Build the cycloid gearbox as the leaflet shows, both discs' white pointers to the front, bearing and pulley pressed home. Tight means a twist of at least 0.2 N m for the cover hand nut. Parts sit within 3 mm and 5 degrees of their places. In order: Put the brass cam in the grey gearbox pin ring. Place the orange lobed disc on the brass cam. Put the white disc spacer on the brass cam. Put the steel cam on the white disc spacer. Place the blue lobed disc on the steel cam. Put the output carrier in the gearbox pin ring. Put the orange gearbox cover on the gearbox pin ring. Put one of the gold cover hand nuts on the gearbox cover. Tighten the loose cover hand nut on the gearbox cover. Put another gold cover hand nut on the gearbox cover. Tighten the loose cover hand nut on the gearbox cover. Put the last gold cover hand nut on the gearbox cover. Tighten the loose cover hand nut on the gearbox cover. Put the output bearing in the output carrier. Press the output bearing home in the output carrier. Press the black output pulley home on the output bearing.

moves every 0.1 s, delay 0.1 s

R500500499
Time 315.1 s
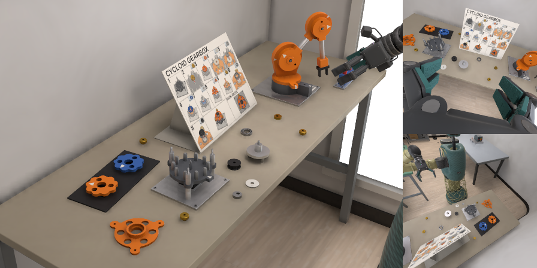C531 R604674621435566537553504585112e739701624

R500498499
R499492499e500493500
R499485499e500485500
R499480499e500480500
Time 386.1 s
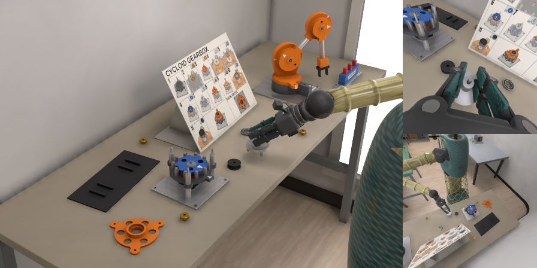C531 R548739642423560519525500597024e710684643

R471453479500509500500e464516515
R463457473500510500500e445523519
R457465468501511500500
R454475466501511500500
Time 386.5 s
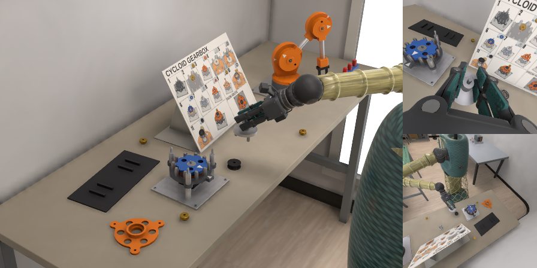C531 R534720632426561529537500593024e695690649

R453483466500510500500
R453490466500510500500e414526508
R453495465500510500500e412526501
R455501465500510501500e415523494
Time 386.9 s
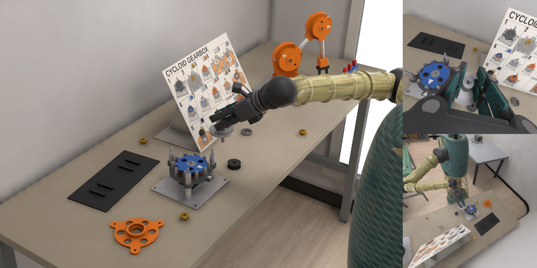C531 R515714618432561540551500586024e660701655

R457509468501511501500e422521489
R463516472501510500500e433520486
R473520479500507500500
R483519486500505500500
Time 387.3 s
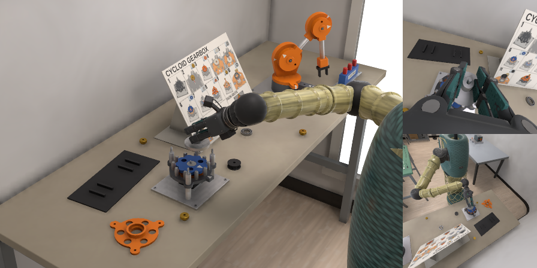C531 R498719606439561550563500578024e627710651

R493514493
R498509497
R500504499
hold
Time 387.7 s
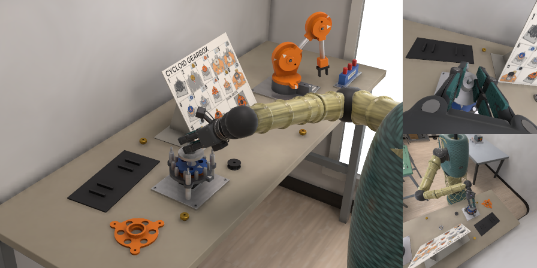C531 R495724603440561552565500576024e620714648

hold
hold
R501499500
R501500501
R500501500
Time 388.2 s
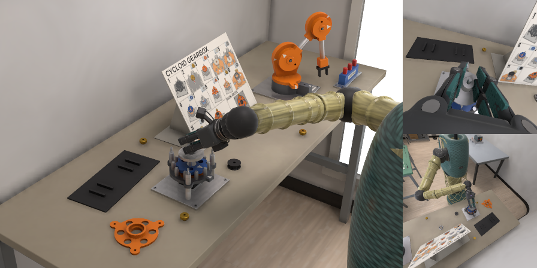C531 R495725603440561552565500576024e620714648

R499504500
R499506500
R500507499
R500506499500500501500
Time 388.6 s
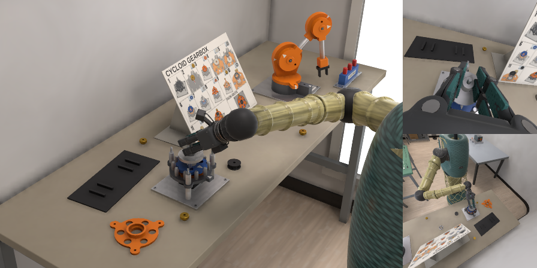C531 R495727604440561552565500576024e620715648

R500504499
hold
hold
R500502500
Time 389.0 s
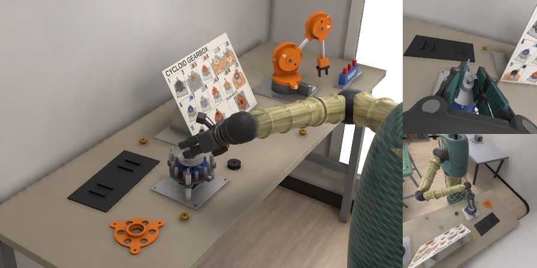C531 R495729603440560552565500576024e621716648

R500506500
R500507499
R500506499
R500504499
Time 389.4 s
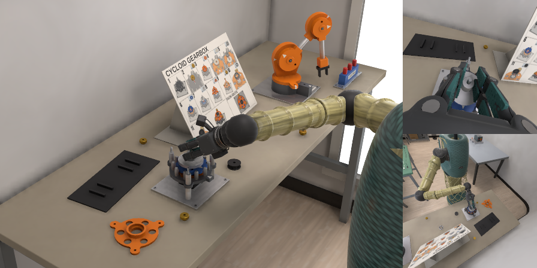C531 R495731603439560552565500576024e622717647

R500502500500500500540
R500500500500500500540
R500499500500500500540
R500500499500500499540
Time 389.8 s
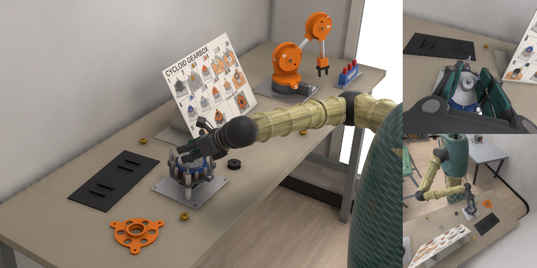C531 R495732603439560552565500576050e622717647

R500500499500500499524
Re499504498
hold
hold
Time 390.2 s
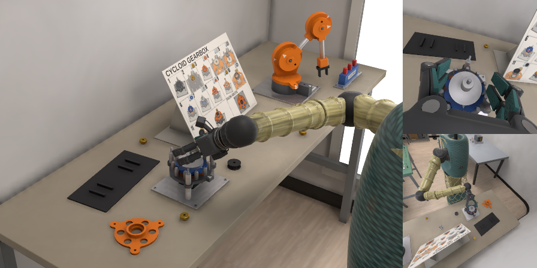C531 R495732603440561552565500576086e621718647

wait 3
R500500500
hold
R500500500
hold
hold
R500494499
R499487498
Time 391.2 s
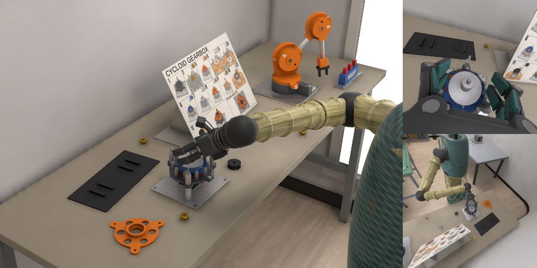C531 R495732603440561552565500576086e622718647

R495480492500497500500
R490476484500494500497
R482479472500491501497
R475487461501488501496e471499492
